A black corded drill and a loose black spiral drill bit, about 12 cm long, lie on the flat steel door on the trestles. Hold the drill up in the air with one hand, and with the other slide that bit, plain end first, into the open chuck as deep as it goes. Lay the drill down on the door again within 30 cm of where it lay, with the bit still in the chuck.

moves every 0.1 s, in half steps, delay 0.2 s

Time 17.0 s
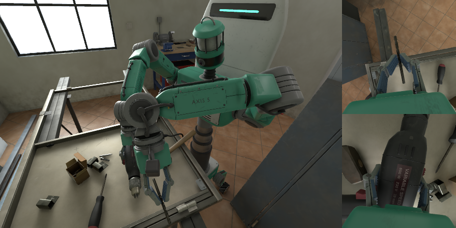C535 R463633359505597475403499474075e472547451 L495594298518588457408500461007e568544342

hold
hold
R502486505502500496500
hold
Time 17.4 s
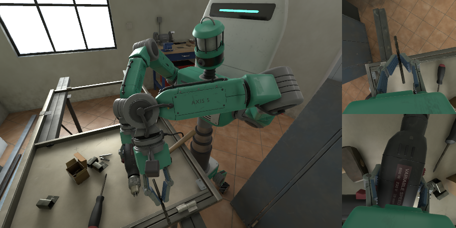C535 R463631359505597475403499474075e473546452 L494595298518588457408500461007e568544342

hold
hold
R501484507
hold
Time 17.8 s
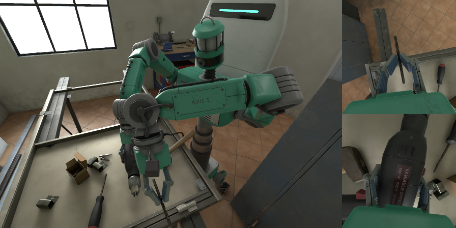C535 R463631359506597475403499474075e472546451 L494595298518588457408500461007e568544342

R501486507502500496500
hold
hold
hold
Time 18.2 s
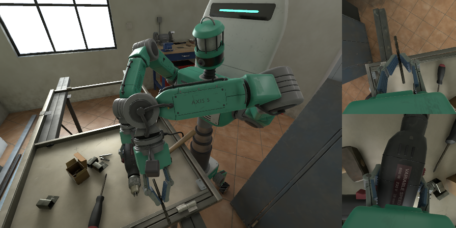C535 R463631359506597475403500474075e472546452 L494594298518588457408500461007e568544342

hold
hold
hold
hold
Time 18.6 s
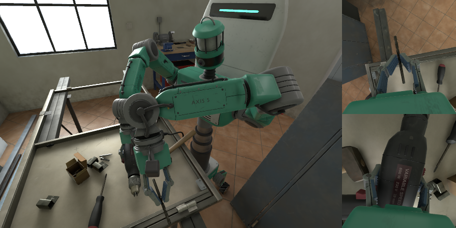C535 R463631359507597475403500474075e472546452 L494595298518588457408500461007e568544342

R503472510498498504500e498498504
R504458517494496508500e508480516 L501496507
R504440528489494517500e521458532 L497494518
R503428534485490522500e531446541 L492494529
R503420536484488524500e537444546 L484496543
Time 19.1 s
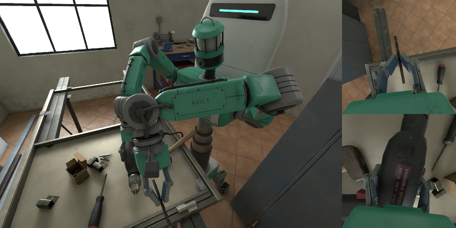C535 R463628360503596473404496473075e474544454 L494595298519588457408500461007e568544342

R503420536486490524500e541450547 L480498554
R503422536486492524500e544454546 L476500557
R502424533486490524500e544460546 L478500554
R502434527489490521500e532470537 L484498545
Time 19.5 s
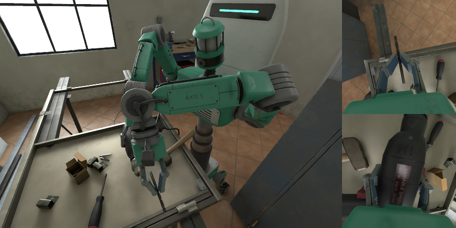C535 R463616366488591461409475468075e483531465 L491595306518588457408500461007e565543345

R502450520492494514500e521482524 L488498534
R502470512e507494509 L491496527
R501484507e494502500 L494498521
R502488505502498501500e486504497 L497496514
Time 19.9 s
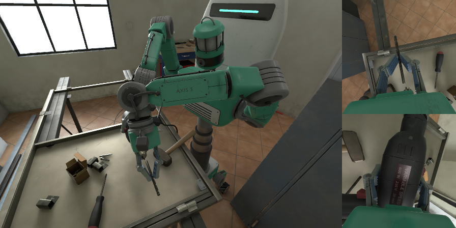C535 R464604371477584451416457467075e493523473 L487595315518588457408500461007e562542348

Re486504497 L499496508
hold
hold
hold
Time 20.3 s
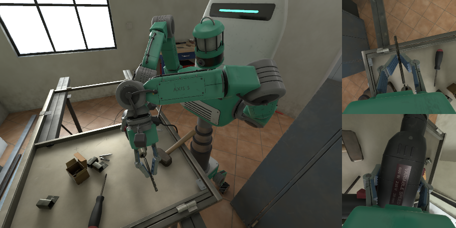C535 R464604371476583450417456467075e493523474 L486596317518588457408500461007e561542349

hold
hold
hold
R503486510 L502494505
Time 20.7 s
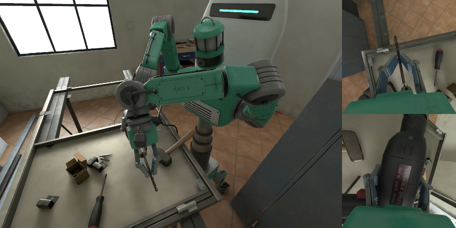C535 R464604371476583450417456467075e493523474 L486596317518588457408500461007e561542349

hold
L503494508
hold
hold
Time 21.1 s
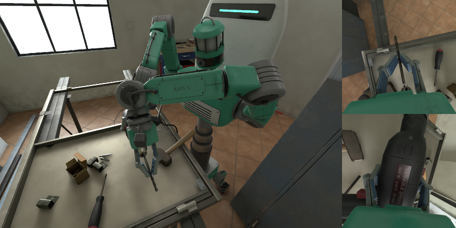C535 R464604371476583450417456467075e493522474 L486595317518588457408500461007e561542349

L498496506
L497498507
L496498509
L498496510
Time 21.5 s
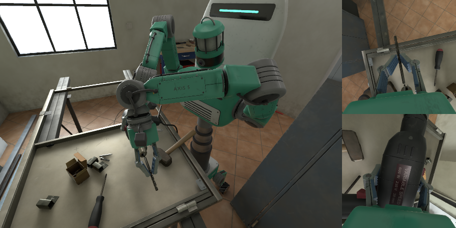C535 R464604371476583450417456467075e493522474 L486595318518588457408500461007e561542350

hold
hold
hold
L500496504
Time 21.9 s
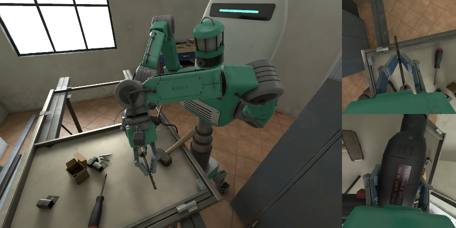C535 R464604371476583450417456467075e493522474 L485596319518588457408500461007e560542350

L500496506
L499496508
L498496510
L500496511
L500496511
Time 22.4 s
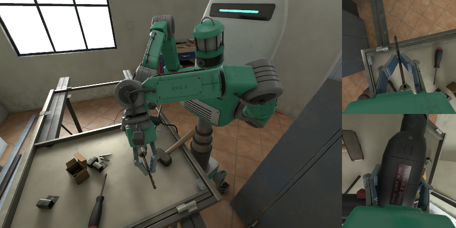C535 R464604371476583450417456467075e493522474 L485596319518588457408500461007e560542350

hold
hold
hold
L501496507
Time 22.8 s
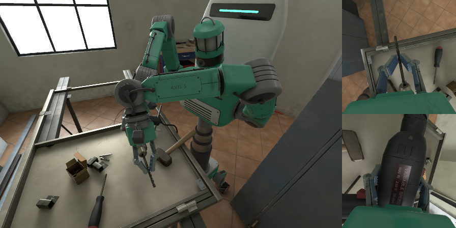C535 R464604371476583450417456467075e493522474 L484596320518588457408500461007e560542351

L500496511
L497496514
L496496516
L499496513
hold
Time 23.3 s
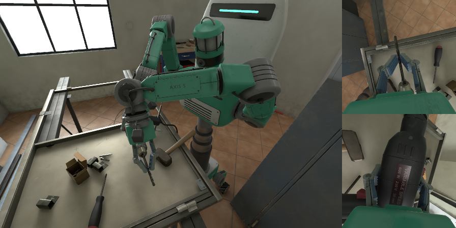C535 R464604371476583450417456467075e493522474 L484596321518588457408500461007e559542351

L502494505
R502488505
L500496506
L497496514
L495496524
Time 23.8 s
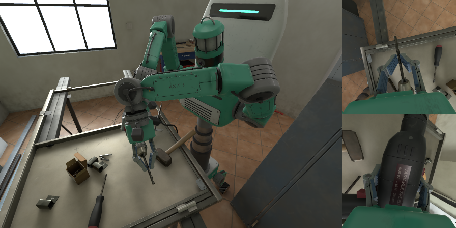C535 R464604371476583450417456467075e493522474 L484596322518588457408500461007e559542352

L493496527e486508503
L493496527
L494496521
L495496517
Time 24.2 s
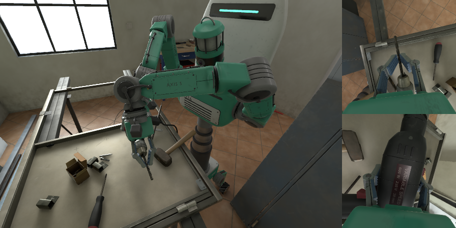C535 R464604371476583450417456467075e493522474 L482596326518588457408500461007e558542353

hold
hold
hold
hold
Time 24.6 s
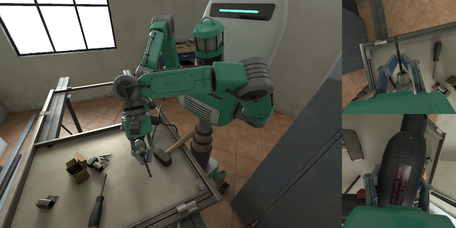C535 R463604371476583450416456467075e493522474 L481596328519588457408500461007e557542354

L501494509500500500522
hold
hold
hold
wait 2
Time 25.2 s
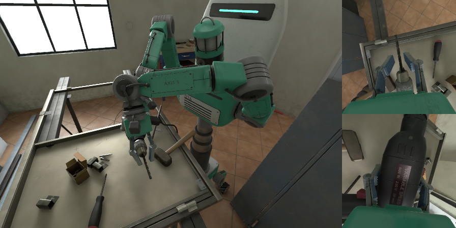C535 R464604371476584451417456467075e493522474 L481596328519588457408500461029e556542354

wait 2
L507486494
L511474483500500500503
L517464470
R502490505503500497500 L521460459500500500521
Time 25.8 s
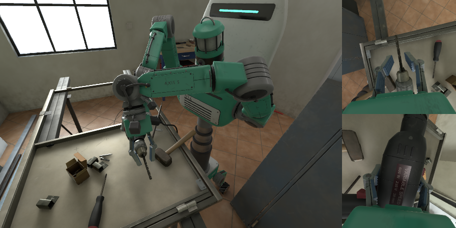C535 R464604371476584451417456467075e493522474 L481595328519588457408500461029e557542354

R498500504504504491500e477510488 L531460439
R491512501504510484500e465518479 L541462426497504501538
R486524497506516479500e453526472 L557466430496512500500
R484532496509520473500e446532467 L570470446492524499526
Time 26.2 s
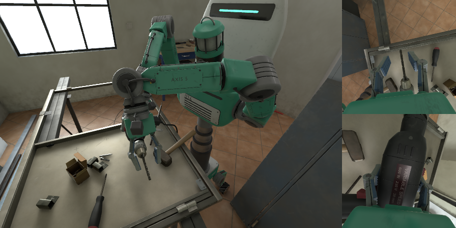C535 R463605371477585452415459468075e493523473 L486588318519588457408500461050e560541352

R484534498507522473500e446536467 L573474469490530498500
R484534498507522473500e451536467 L572478488490534498521
R481534499507522473500e453540466 L568482498490534498500
R482536497507522473500e456542465 L564482498490534498513
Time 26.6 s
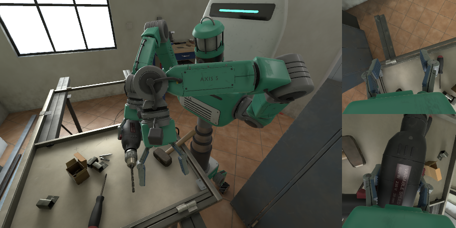C535 R460613369486590459406475479075e484528468 L498583305512586451403499475090e576537345

R486542498507520473500e463542463 L554486500493528497500
R488546497505516476500e475540462 L540488501494520498500
R491544501502512484500e479536466 L521492502
R496544505501508492500e481532473 L507494503500502500500
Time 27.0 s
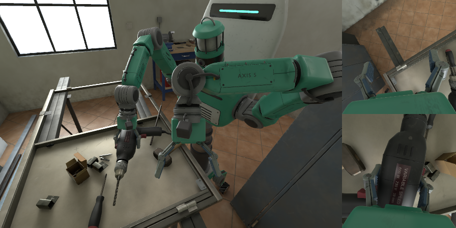C535 R455624367497594465400494494075e477536461 L511580303500583444400500499116e596535342

R500542506e481528477 L502494505500500500500
R502542505e484530476
R502526505e489524480
R502514505e493516486
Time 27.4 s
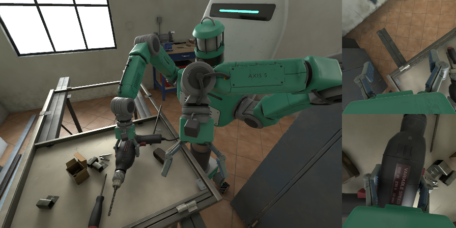C535 R454637366502594466400501499075e474542456 L514580303498582443400500503116e600535341

R502502505e496510490
R501500507e496510490
Re499508493
R500494504
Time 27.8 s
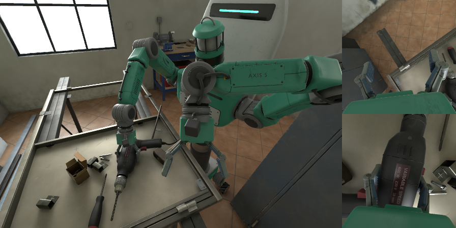C535 R454643366502594467400502499075e472545454 L514580303498582443400500503116e600535341

hold
hold
hold
hold
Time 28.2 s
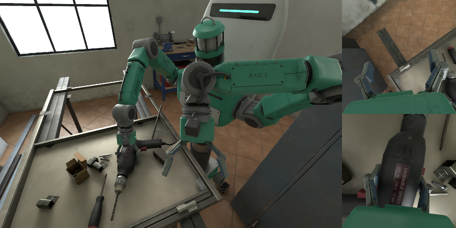C535 R454644366502594466400502499075e471545454 L514580303498582443400500503116e600535341

hold
hold
hold
hold
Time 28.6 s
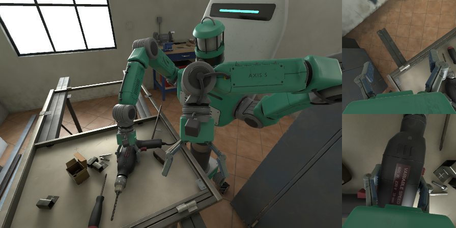C535 R454644366502594466400502499075e472545454 L514580303498582443400500503116e600535341

hold
hold
R501502503502502501529
hold
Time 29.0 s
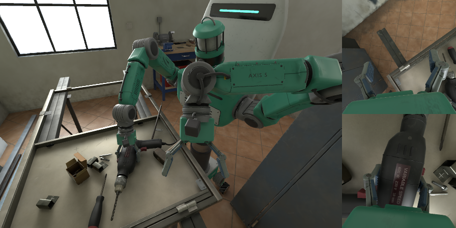C535 R454644366502594466400502499075e472545454 L514580303498582443400500503116e600535341

hold
hold
hold
hold
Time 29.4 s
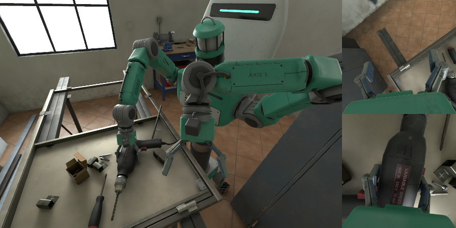C535 R454644366502594466400502499091e472545453 L514580303498582443400500503116e600535341

R500494504
R500482504
R500466504
R501442503
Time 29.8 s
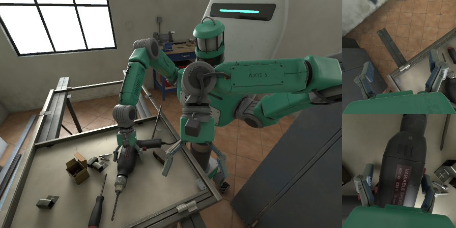C535 R454644366502594467400502500104e472545453 L514580303498582443400500503116e600535341

R500424504
R503414508497500501500
R508418518494500500504e506466539
R519428543489500500500e515450558
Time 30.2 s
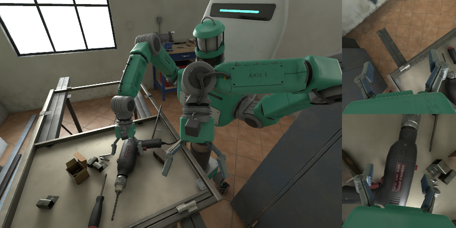C535 R454631367501594466400501500104e475541456 L514580303498582443400500503116e600535341

R527436567483500499507e525440577
R536444582480500501500e523438592
R537448584480500502511e513448600
R536452580480500501500e511458600
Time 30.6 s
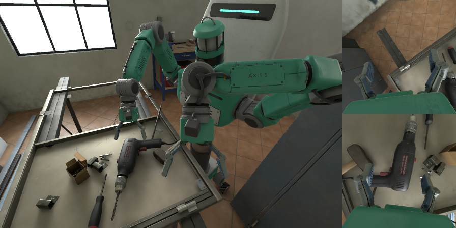C535 R459617376501590457400501500108e479529469 L514580303498582443400500503116e600535341

R532458574481500499500e510470593
R525468556487500499500e506482570
R516478535492500499500e500490541
R507490514e498496514
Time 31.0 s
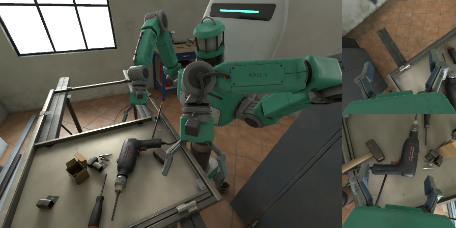C535 R466608392500583445400500500115e483519491 L514580303498582443400500503116e600535341

R500496504500500500500e497500501
R499498502
R501496503
hold
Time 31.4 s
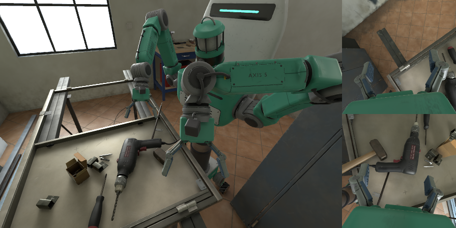C535 R467607395500582443400500500115e484518497 L514580303498582443400500503116e600535341

hold
R499498502
hold
hold
hold
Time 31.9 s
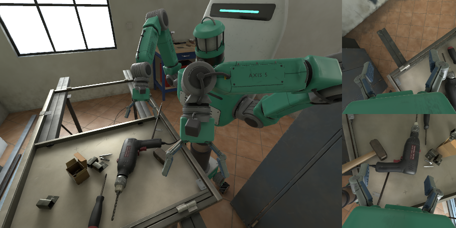C535 R468606395500582443400500500115e484518497 L514580303498582443400500503116e600535341

hold
hold
hold
hold
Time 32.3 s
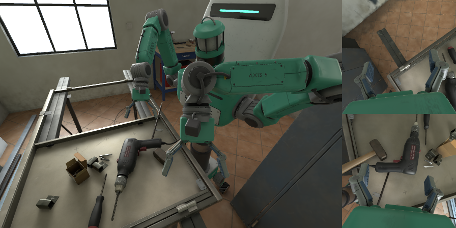C535 R468607394500582443400500500115e484518497 L514580303498582443400500503116e600535341

hold
hold
hold
hold
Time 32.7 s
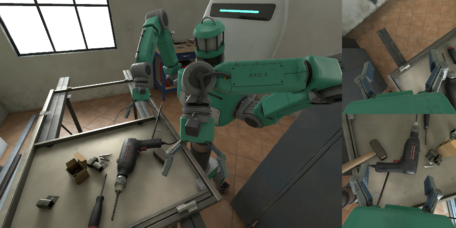C535 R468607394500582443400500500115e484518497 L514580303498582443400500503116e600535341

done
